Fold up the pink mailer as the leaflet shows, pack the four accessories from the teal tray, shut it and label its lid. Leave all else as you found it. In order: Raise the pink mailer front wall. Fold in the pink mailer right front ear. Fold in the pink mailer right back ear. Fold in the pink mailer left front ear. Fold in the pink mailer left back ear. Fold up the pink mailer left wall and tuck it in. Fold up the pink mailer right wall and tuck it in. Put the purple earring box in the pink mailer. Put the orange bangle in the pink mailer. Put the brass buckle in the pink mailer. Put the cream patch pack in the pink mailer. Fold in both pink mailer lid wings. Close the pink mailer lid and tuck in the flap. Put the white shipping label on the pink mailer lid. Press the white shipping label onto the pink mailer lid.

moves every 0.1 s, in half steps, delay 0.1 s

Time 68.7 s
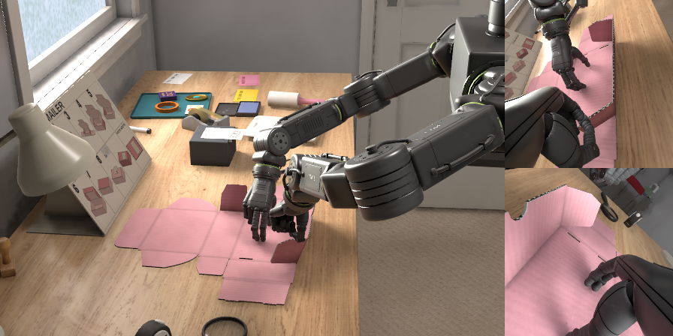C525 R505705607500600500466499406059t510501604i519571605m505573604r492534555l482533549e570648670 L520687563506599488544486411000t514465590i516459591m505464558r492466552l483467547e545613480

L500558500500486500500r500500498e496534512
L483544510500494500500m500500498r500500498l500500498
L466524520500502500500m500499498r500499498l500499499
L455506532500518500500l500499499
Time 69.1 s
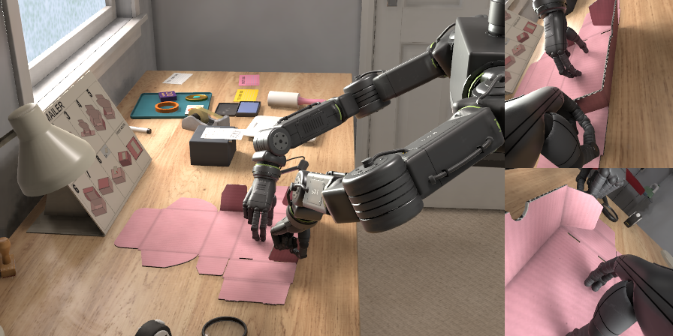C525 R505705607500600500466499406059t510501604i519571605m505573604r492534555l482533549e570648671 L519696562508599488552486416000t514465590i516459591m505464555r492467550l482467544e544618482

L457496541500532500500
L467490547500542503500m500499499r499499499l500499499
L478488553500546503500
L492488556502548501500
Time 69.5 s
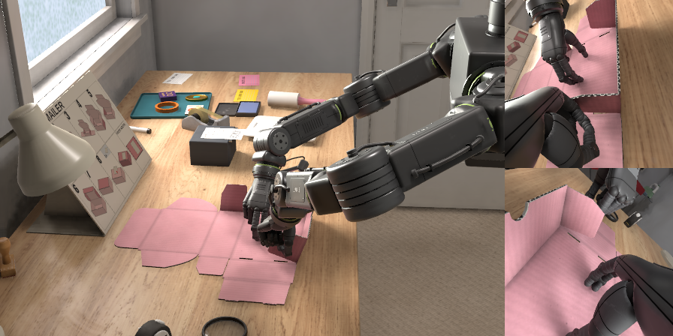C525 R505705607500600500466499406059t510501604i519571605m505573604r492534555l482533549e570648671 L513697568506599487539486409000t514465590i516459591m505462553r492465548l482466543e539617489

L503492558500548500500r500499499e469492559
L518496561500546500500e472496556
L531500561500546500500
L539504552500538500500
